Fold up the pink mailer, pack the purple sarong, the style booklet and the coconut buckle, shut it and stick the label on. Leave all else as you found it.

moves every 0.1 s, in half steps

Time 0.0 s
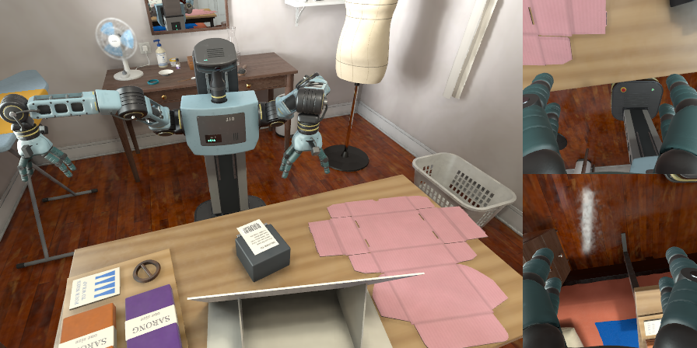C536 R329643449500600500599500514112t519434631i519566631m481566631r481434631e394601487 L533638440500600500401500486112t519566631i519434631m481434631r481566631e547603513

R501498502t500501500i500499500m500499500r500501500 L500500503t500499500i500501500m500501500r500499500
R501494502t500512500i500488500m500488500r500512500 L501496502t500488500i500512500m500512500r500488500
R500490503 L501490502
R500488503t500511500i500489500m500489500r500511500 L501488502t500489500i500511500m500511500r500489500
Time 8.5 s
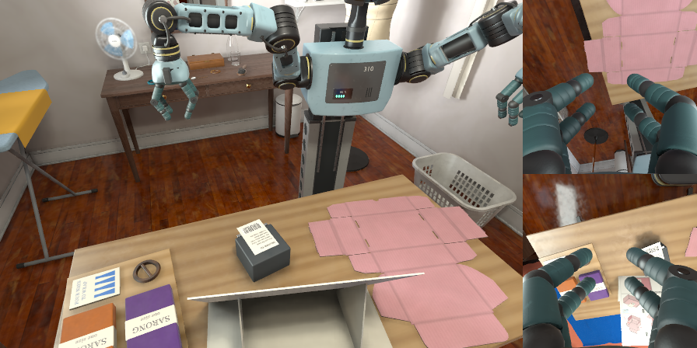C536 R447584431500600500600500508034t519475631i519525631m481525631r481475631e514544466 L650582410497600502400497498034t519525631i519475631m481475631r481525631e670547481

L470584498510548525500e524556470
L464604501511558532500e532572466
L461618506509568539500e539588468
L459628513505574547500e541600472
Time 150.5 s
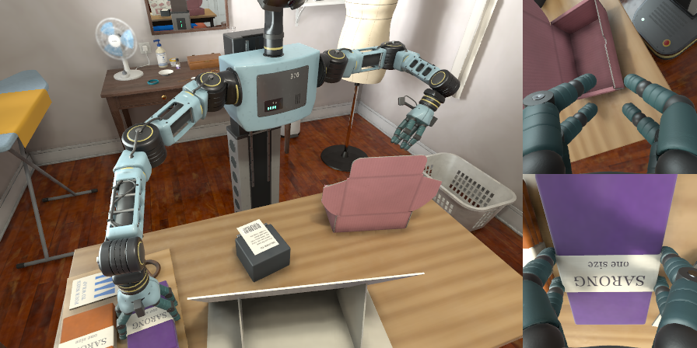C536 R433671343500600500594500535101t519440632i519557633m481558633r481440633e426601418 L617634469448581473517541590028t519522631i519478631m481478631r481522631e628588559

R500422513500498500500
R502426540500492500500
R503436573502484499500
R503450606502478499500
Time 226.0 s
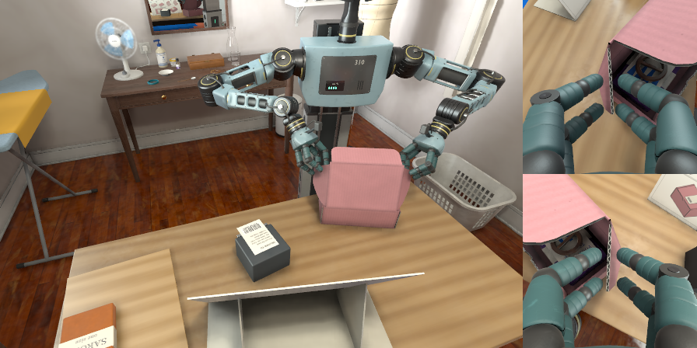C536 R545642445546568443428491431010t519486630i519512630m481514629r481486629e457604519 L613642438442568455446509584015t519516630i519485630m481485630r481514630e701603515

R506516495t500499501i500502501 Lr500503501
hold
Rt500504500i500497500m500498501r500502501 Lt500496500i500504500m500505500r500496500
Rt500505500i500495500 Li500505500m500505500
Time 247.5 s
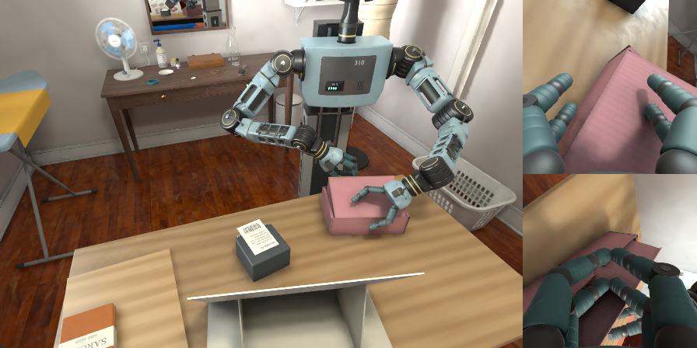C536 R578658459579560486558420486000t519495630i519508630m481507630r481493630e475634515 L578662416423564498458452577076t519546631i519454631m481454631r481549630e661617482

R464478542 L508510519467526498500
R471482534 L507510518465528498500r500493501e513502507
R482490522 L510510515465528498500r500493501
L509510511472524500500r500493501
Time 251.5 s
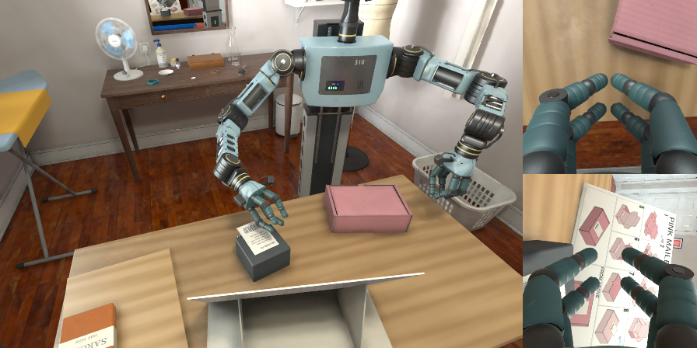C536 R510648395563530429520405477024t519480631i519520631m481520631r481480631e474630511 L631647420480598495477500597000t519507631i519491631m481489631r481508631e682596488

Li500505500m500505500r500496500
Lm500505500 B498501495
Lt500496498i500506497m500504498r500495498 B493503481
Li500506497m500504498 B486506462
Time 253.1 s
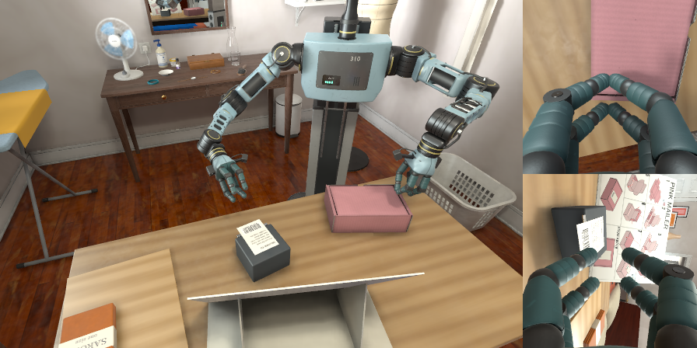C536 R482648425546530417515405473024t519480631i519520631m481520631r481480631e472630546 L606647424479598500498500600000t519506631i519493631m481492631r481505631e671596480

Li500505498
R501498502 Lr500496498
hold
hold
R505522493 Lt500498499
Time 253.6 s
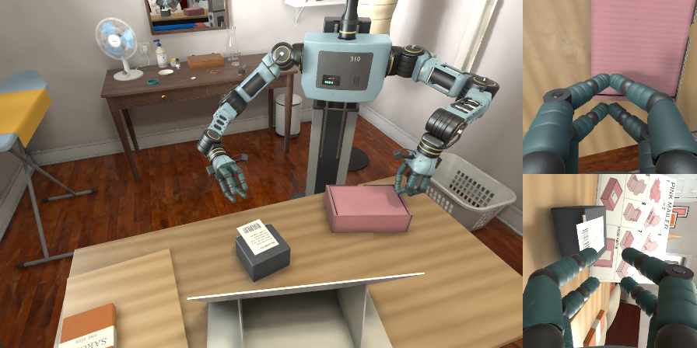C536 R482648425546530417515405473024t519480631i519520631m481520631r481480631e472630546 L606647424479598500498499600000t519506631i519493631m481492631r481505631e671596480

R509546482 Li500504498
R513564474
R514568473 Lt500498498
R517562470501502502500
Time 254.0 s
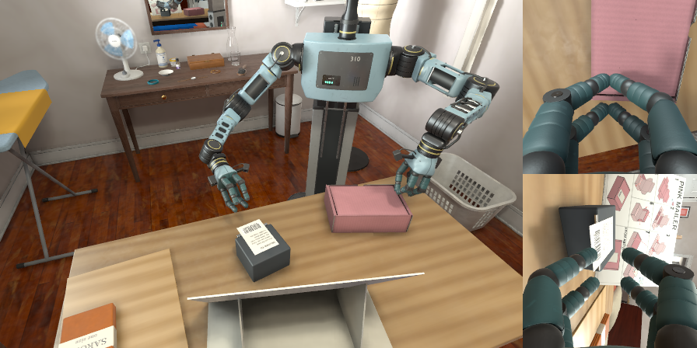C536 R484656421547530417515405474024t519480631i519520631m481520631r481480631e477633541 L606647424479598500498499600000t519506631i519493631m481492631r481505631e671596480

R519550466 Li500504498
R522536461
R526524459 Lm500503498
R527518457
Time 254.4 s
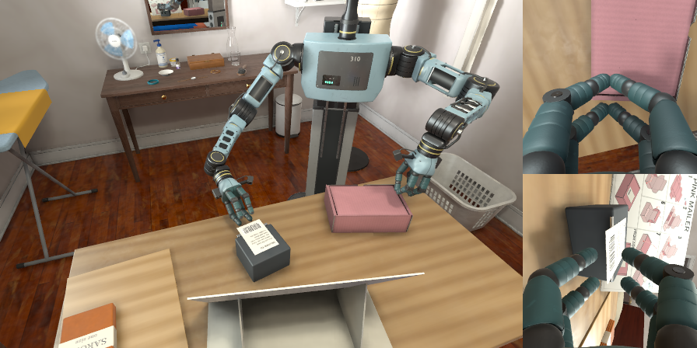C536 R487664415546531417515405473024t519480631i519520631m481520631r481480631e483634533 L606647424479598500498499600000t519506630i519494631m481492631r481505631e671596480

R526516459
R518510472
hold
R503500497
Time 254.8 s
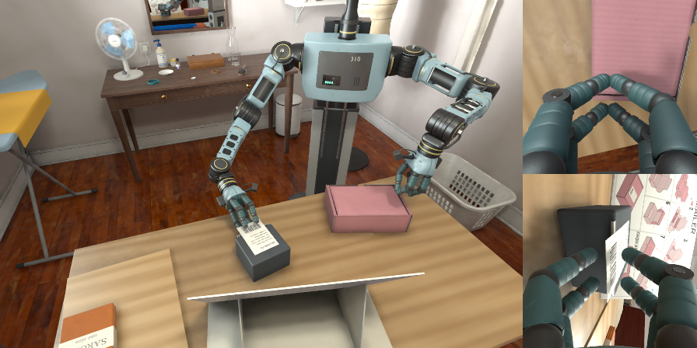C536 R490666409546531417515405473024t519480631i519520631m481520631r481480631e487633527 L606647424479598500498499600000t519506630i519494631m481492630r481505631e671596480

Rt500505500i500495500m500495500r500505500
Li500503498r500497498
Rt500505500i500495500m500495500r500505500
Rt500505500i500495500m500495500r500505500
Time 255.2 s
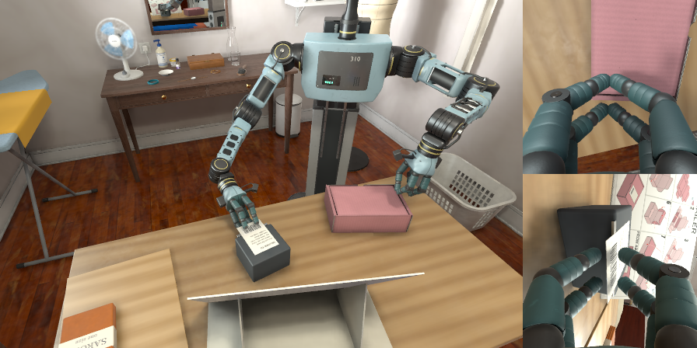C536 R490666409546531417515405473015t519484631i519516631m481516631r481484631e487633527 L606647424479598500498499600000t519506630i519493630m481492630r481505630e671596480

Rt500505500i500495500m500495500r500505500
Rt500505500i500495500m500495500r500505500
Rt500505500i500495500m500495500r500505500
Rt500505500i500495500m500495500r500505500
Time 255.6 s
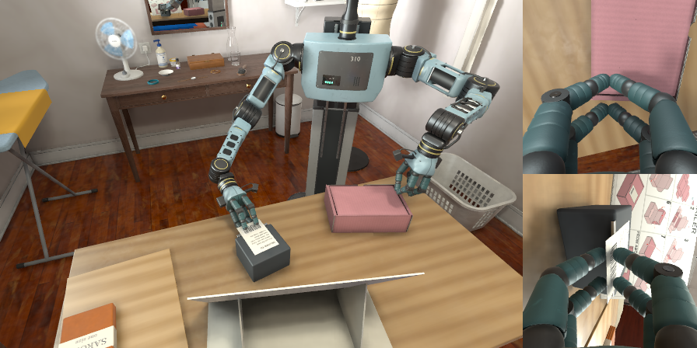C536 R490666409546531417515405473004t519490631i519510631m481511631r481489631e487633527 L606647424479598500498499600000t519506630i519493630m481492630r481505630e671596480

Rt500505500i500495500m500495500r500505500
Rt500504500i500499500m500495500r500505500
Rt500506497i500491496m500491496r500508496
Rt500513492i500479488m500479488r500519488
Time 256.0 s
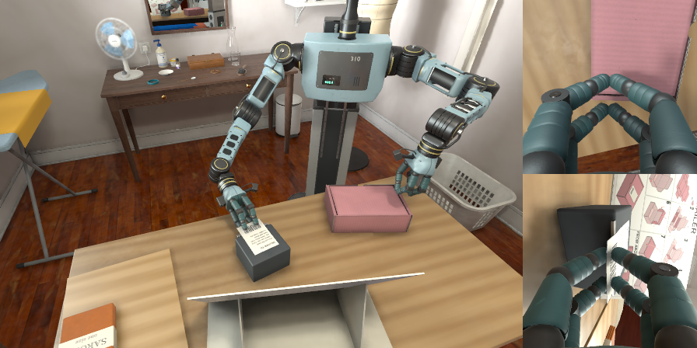C536 R490666409546531417515405473000t519494632i519509632m481508632r481494631e487633527 L606647424479598500498499600000t519506630i519493630m481492630r481505630e671596480

Rt500520487i500469479m500469479r500528480
Rm500470479
hold
Rt500518489
hold
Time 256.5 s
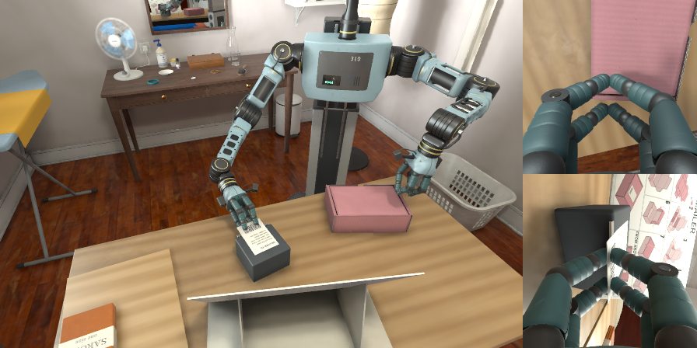C536 R490666409546531416515405473000t519496630i519506630m481506630r481495630e487633527 L606647424479598500498499600000t519506630i519493630m481492630r481505630e671596480

Re495494497
Re487486497
Re480480498
R499500506e477478498
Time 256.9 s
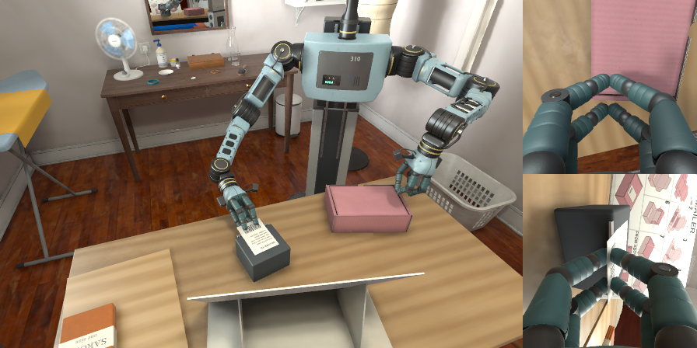C536 R490666409546530416515405473000t519496630i519506630m481506630r481495630e485631527 L606647424479598500498499600000t519506630i519493630m481492630r481505630e671596480

R498488507e475480505
R498472510e473482511
R496458514e470484517
R493448516e468482521
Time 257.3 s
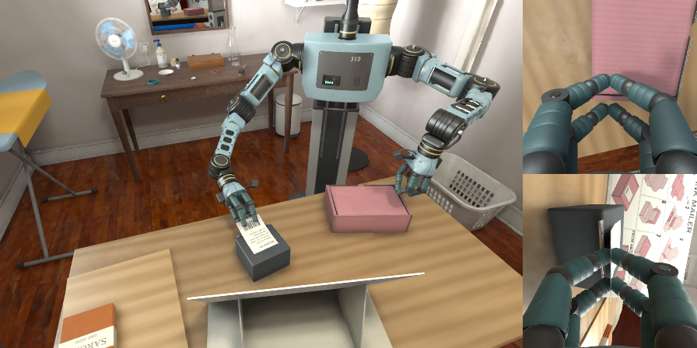C536 R490662410546531417515405473000t519496629i519506630m481506630r481496629e481629529 L606647424479598500498499600000t519506630i519493630m481492630r481505630e671596480

R494436518e465480521
R492426519e462474523
R492418522t500516491e459468528
R494414528e457464533
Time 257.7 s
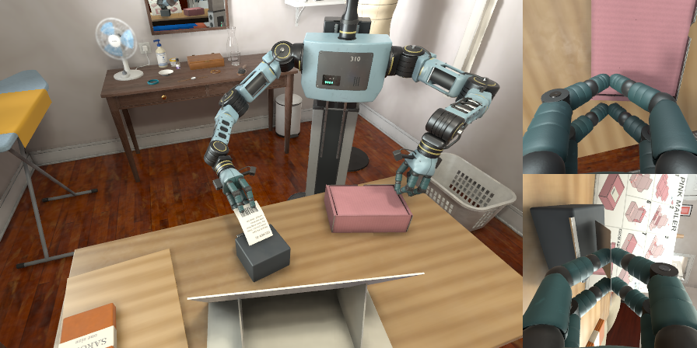C536 R488650412545531417515405472000t519496629i519506630m481506630r481496629e474625534 L606647424479598500498499600000t519506630i519493630m481492630r481505630e671596480

R518420532497504500500e456464538
R549430538497508500500
R573454536497512500500
R581476532499512498500
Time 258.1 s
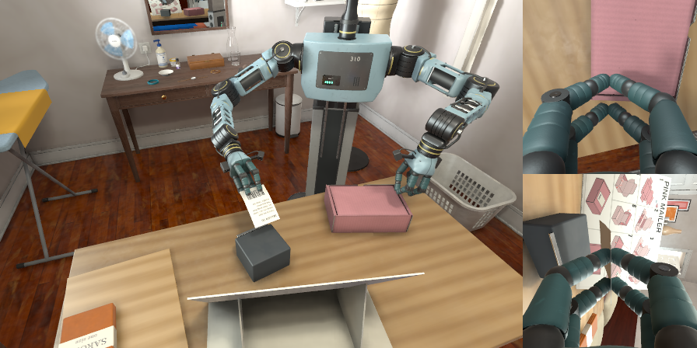C536 R495640418541531414514405473000t519496629i519506630m481506630r481496629e466618541 L606647424479598500498499600000t519506630i519493630m481492630r481505630e671596480

R580494528499510498500
R583498526497510497500
R592500528497510497500
R602500530497512497500 Lt500499500
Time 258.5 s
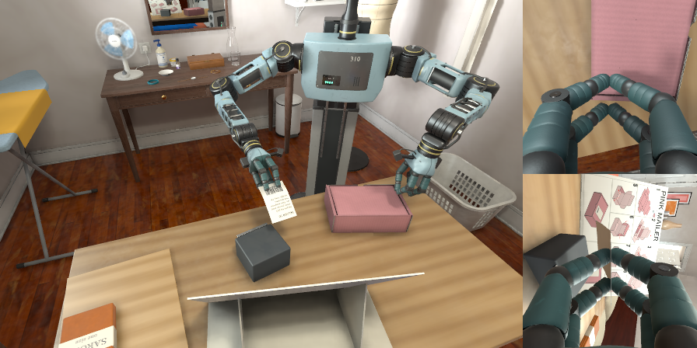C536 R509640422536530412512405472000t519496629i519506630m481506630r481496629e464615543 L606647424479598500498499600000t519506630i519493630m481492630r481505630e671596480

R609500532496516498500
R616500535494520499500
R622500535494522499500 Lt500498499
R628500537496524498500m500470479e617612501
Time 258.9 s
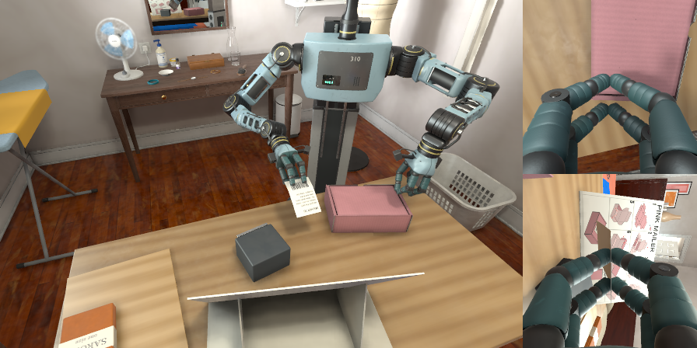C536 R529640427528528408509404473000t519496629i519506630m481506630r481496629e476634545 L606647424479598500498499600000t519507630i519493630m481492630r481505630e671596480

R631500538497526500500e627598497
R634502538497524500500
R635502539497524500500
R638502540496522498500
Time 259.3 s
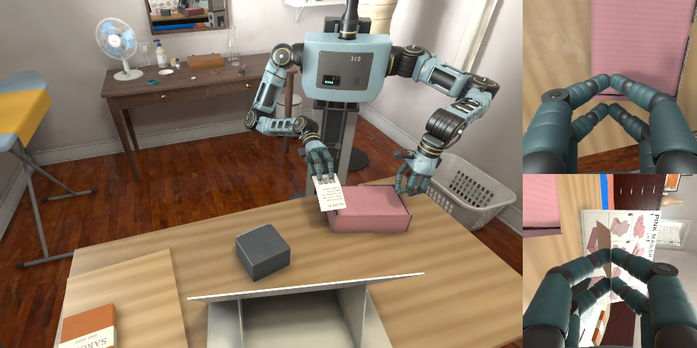C536 R550641433515527405504404473000t519496629i519506630m481506630r481496629e497649545 L606647424479598500498499600000t519506630i519493630m481492630r481505630e671596480

R638502540496522498500
R638500540496522501500
R630506539496522501500e630514505
R620516536497520500500
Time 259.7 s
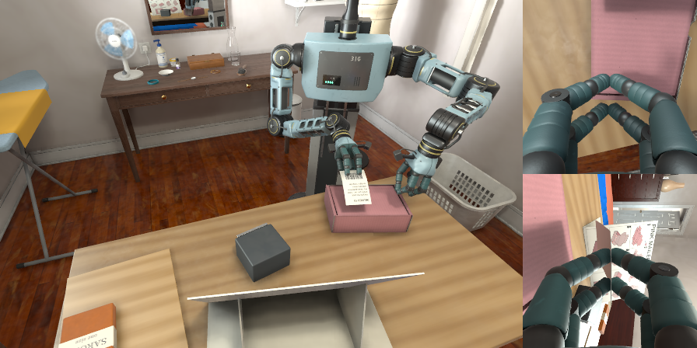C536 R572642439503525403501403475000t519496629i519506630m481506630r481496629e521655546 L607647424479598500498499600000t519506630i519493630m481492630r481505630e671596479

R592530531497514500500
R557548523
R527548514
R506534508
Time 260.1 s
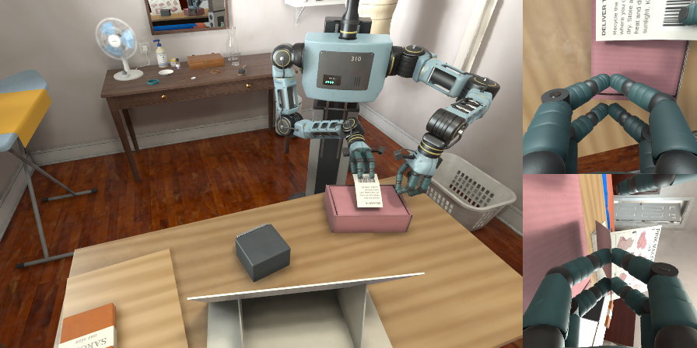C536 R582649442498524403500403476000t519496629i519506630m481506630r481496629e531655548 L606647424479598500498499600000t519506630i519493630m481492630r481505630e671596479

R500516503
hold
hold
hold
